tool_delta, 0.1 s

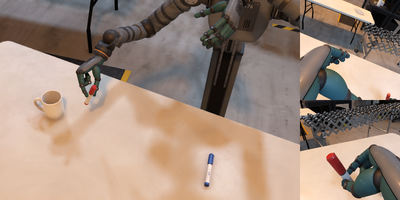R -174 931 910, 10 75 -65, -89 -22 -40, 3, tips 16 35 124, 16 60 126, 6 45 63, -10 43 56, -22 42 51. L 181 621 897, -83 56 -5, -8 -4 100, 96, tips 15 12 123, 21 -106 124, 4 -106 125, -13 -107 122, -28 -104 102. Camera 1120, 3 72 69, 100 -4 0

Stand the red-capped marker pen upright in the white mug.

R479530487497503519497t502521492i504478491m500500500r500500500l501499501 L500500500500500500500
